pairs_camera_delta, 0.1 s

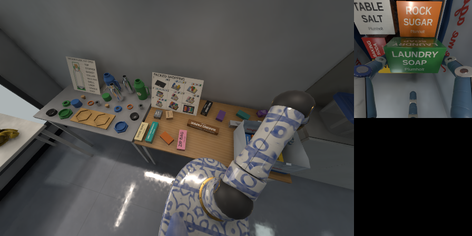R 647 155 774, 21 60 77, 69 -65 32, 117, tips 0 -60 147, 54 36 146, -65 37 147. Base. Camera 846, 0 -56 -83

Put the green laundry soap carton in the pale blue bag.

position x=+0 y=+2 z=+4 rotation rx=+0.1 ry=-0.1 rz=+0.1 grip=-15 thumb thumb_x=+0 thumb_y=+13 thumb_z=+0 index index_x=-10 index_y=-13 index_z=+1 middle middle_x=+1 middle_y=-1 middle_z=+0
